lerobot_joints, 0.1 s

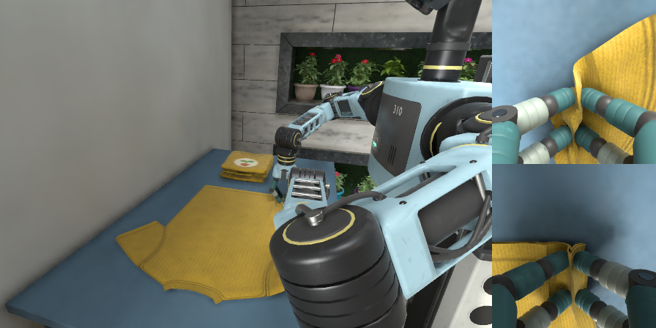R joints 51 76 -77 134 -114 78 66, 322 -258 15, 0 0 -100, -99 12 0, 1, tips 19 -10 129, 19 7 129, -19 8 129, -19 -9 129. L joints 74 40 -104 132 -115 81 88, 286 90 14, 0 -1 -100, 99 -12 0, 1, tips 18 11 128, 19 -6 127, -19 -8 128, -19 8 128. Torso joints 655. Base. Camera 341 578 459, 13 -92 -36, -99 -15 2
{"right_j1.pos": 51.2, "right_j2.pos": 76.3, "right_j3.pos": -77.4, "right_j4.pos": 133.6, "right_j5.pos": -114.2, "right_j6.pos": 78.4, "right_j7.pos": 65.8, "right_grip.pos": 1, "right_thumb_x.pos": 18.6, "right_thumb_y.pos": -10.3, "right_thumb_z.pos": 129.4, "right_index_x.pos": 18.6, "right_index_y.pos": 6.7, "right_index_z.pos": 128.6, "right_middle_x.pos": -18.6, "right_middle_y.pos": 7.8, "right_middle_z.pos": 129.0, "right_ring_x.pos": -18.6, "right_ring_y.pos": -8.9, "right_ring_z.pos": 129.2, "left_j1.pos": 74.2, "left_j2.pos": 40.1, "left_j3.pos": -103.6, "left_j4.pos": 131.9, "left_j5.pos": -115.0, "left_j6.pos": 80.7, "left_j7.pos": 88.3, "left_grip.pos": 1, "left_thumb_x.pos": 18.3, "left_thumb_y.pos": 10.7, "left_thumb_z.pos": 128.2, "left_index_x.pos": 18.6, "left_index_y.pos": -6.1, "left_index_z.pos": 127.1, "left_middle_x.pos": -18.6, "left_middle_y.pos": -8.1, "left_middle_z.pos": 127.8, "left_ring_x.pos": -18.6, "left_ring_y.pos": 7.8, "left_ring_z.pos": 128.1, "t1.pos": 654.9, "forward.pos": 0.0, "left.pos": 0.0, "turn_left.pos": 0.0}

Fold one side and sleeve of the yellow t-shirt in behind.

{"right_j1.pos": 51.3, "right_j2.pos": 75.9, "right_j3.pos": -77.4, "right_j4.pos": 132.9, "right_j5.pos": -114.1, "right_j6.pos": 78.4, "right_j7.pos": 65.5, "right_grip.pos": 0, "right_thumb_x.pos": 18.6, "right_thumb_y.pos": 2.5, "right_thumb_z.pos": 123.6, "right_index_x.pos": 18.6, "right_index_y.pos": -10.8, "right_index_z.pos": 119.1, "right_middle_x.pos": -18.6, "right_middle_y.pos": -10.7, "right_middle_z.pos": 119.5, "right_ring_x.pos": -18.6, "right_ring_y.pos": 9.6, "right_ring_z.pos": 119.7, "left_j1.pos": 74.2, "left_j2.pos": 40.1, "left_j3.pos": -103.4, "left_j4.pos": 131.4, "left_j5.pos": -114.8, "left_j6.pos": 80.5, "left_j7.pos": 87.8, "left_grip.pos": 0, "left_thumb_x.pos": 18.3, "left_thumb_y.pos": -5.4, "left_thumb_z.pos": 120.1, "left_index_x.pos": 18.6, "left_index_y.pos": 16.8, "left_index_z.pos": 113.1, "left_middle_x.pos": -18.6, "left_middle_y.pos": 16.9, "left_middle_z.pos": 112.6, "left_ring_x.pos": -18.6, "left_ring_y.pos": -17.2, "left_ring_z.pos": 112.9, "t1.pos": 654.8, "forward.pos": 0.0, "left.pos": 0.0, "turn_left.pos": 0.0}
